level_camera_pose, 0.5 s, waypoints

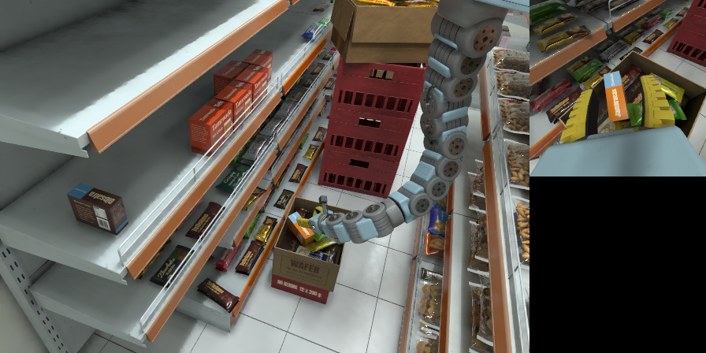R 215 1046 1050, -33 54 78, 85 -19 49, 67. Base. Camera 1411, 3 63 77, 100 -4 0
R554761513467554578585481549067 B500500500

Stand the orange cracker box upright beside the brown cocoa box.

R548784520468555577585481549067
